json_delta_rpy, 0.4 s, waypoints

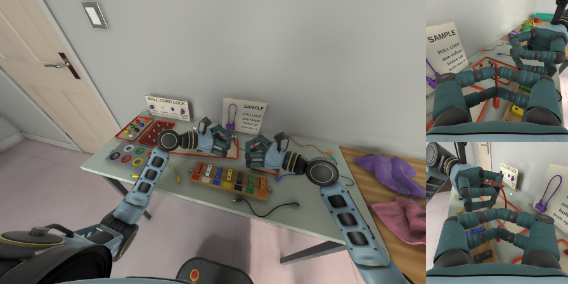R 482 -16 148, 40 89 -24, 91 -41 0, 0, tips 19 -3 110, 19 6 111, -19 5 110, -19 -5 111. L 505 32 149, 43 -87 -25, -90 -44 0, 0, tips 19 7 110, 19 -9 110, -19 -6 108, -19 5 108. Base. Camera 131 15 515, 69 16 -71, 22 -97 0

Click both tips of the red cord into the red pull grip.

{"right": {"position": {"x": -0.2, "y": 3.1, "z": 0.2}, "rotation": {"roll": -0.1, "pitch": 0.0, "yaw": 0.0}, "thumb": {"thumb_x": 0.0, "thumb_y": 14.6, "thumb_z": -13.9}, "index": {"index_x": 0.0, "index_y": -21.7, "index_z": -23.0}, "middle": {"middle_x": 0.0, "middle_y": -19.7, "middle_z": -20.7}, "ring": {"ring_x": 0.0, "ring_y": 20.4, "ring_z": -21.3}}, "left": {"position": {"x": -0.8, "y": 3.4, "z": -0.1}, "rotation": {"roll": -0.1, "pitch": 0.0, "yaw": 0.0}, "thumb": {"thumb_x": 0.0, "thumb_y": -8.4, "thumb_z": -6.3}, "index": {"index_x": 0.0, "index_y": 12.2, "index_z": -8.3}, "middle": {"middle_x": 0.0, "middle_y": 8.5, "middle_z": -6.5}, "ring": {"ring_x": 0.0, "ring_y": -8.4, "ring_z": -6.5}}, "base": {"forward": -33.4, "left": 81.2, "turn_left": 0.1}}
